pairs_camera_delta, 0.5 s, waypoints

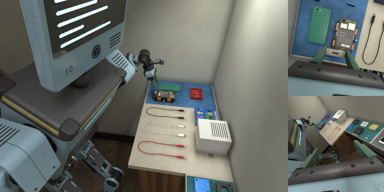R -76 261 363, 43 -5 90, 71 63 -31, 110. L 80 -78 1215, 37 76 53, -17 61 -77, 58. Base. Camera 1567, 0 -79 -61

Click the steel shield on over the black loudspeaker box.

R: position x=+0 y=+0 z=+0 | L: position x=-2 y=+42 z=-5 rotation rx=-0.3 ry=+0.0 rz=+0.1 grip=-13 | base forward=+0 left=+0 turn_left=+0.0
